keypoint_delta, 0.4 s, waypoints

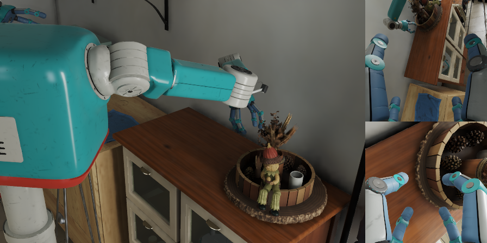R 226 666 1201, 31 89 -34, -56 -11 -82, 67, tips 0 -42 124, 39 0 124, 0 38 124, -39 0 124. L -436 359 1190, 84 54 -9, -12 2 -99, 126, tips 0 73 123, 73 0 123, 0 -73 123, -73 0 123. Camera 799, 0 47 88, 100 -1 0

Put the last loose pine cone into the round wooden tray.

R484493521501509533476508493t500490499i512500499m500514499r487500499 L500500500
